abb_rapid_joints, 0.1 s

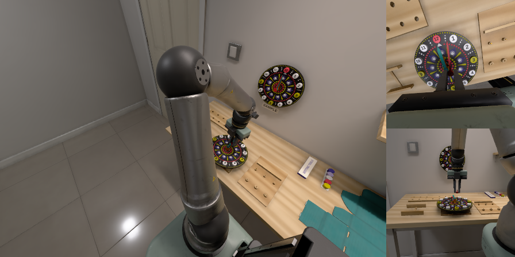R joints 8 24 -67 125 29 50 6, 198 -347 115, 0 2 -100, -99 17 1, 14. Torso joints 459. Base. Camera -7 97 672, 53 -46 -72, -66 -76 0
MoveAbsJ [8.2,24.1,-67.2,125.2,29.4,50.4,6.0], vmax, fine, tool0;
g_MoveTo 13.7;
Set_torso [458.7];
Set_base [0.0,0.0,0.0];

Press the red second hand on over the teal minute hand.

MoveAbsJ [7.8,23.8,-64.7,126.3,29.5,47.4,-0.5], vmax, fine, tool0;
g_MoveTo 0.0;
